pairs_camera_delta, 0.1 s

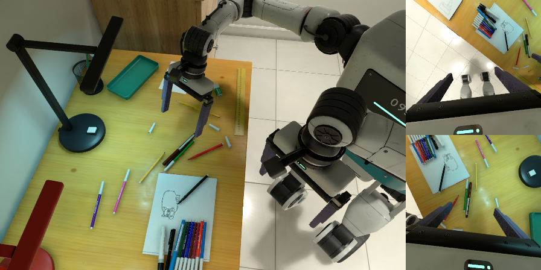R -65 -46 944, -21 72 66, -75 -55 37, 128. L 174 117 624, 0 54 84, -61 -66 43, 128. Camera 873, 0 -54 -84

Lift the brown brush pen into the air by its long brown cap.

R: position x=-8 y=+29 z=+1 rotation rx=-2.5 ry=-2.4 rz=+0.9 | L: position x=+0 y=+0 z=+0
